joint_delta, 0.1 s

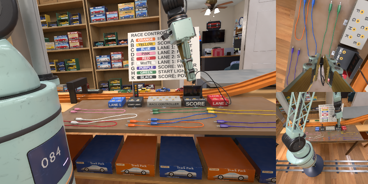R joints -49 35 120 -34 23 71, 526 464 172, 22 -8 -97, -16 98 -12, 11. Torso joints 200. Base. Camera 414 -307 303, -17 95 -25, 98 16 -7

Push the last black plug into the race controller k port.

R460495524398478665489 B500500500
